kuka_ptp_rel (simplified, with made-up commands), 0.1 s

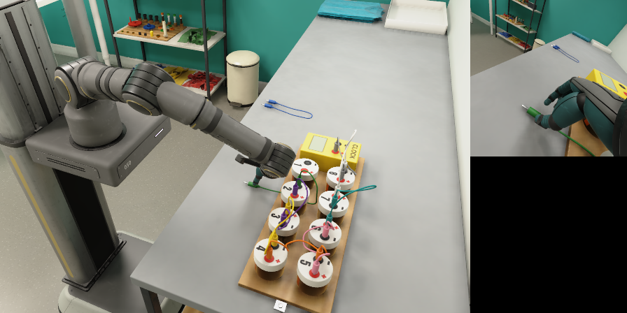R joints 20 70 34 66 5 69 -86, 488 105 37, -36 0 -93, -1 100 0, 13, tips 13 22 104, 13 58 105, 5 36 62. Torso joints 581. Base. Camera 723 -615 730, -30 71 -63, 92 38 -1

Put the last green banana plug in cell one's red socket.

PTP_REL {A1 -0.13, A2 0.74, A3 -0.18, A4 -0.26, A5 -0.12, A6 -0.40, A7 -0.30}
GRIP(12.8)
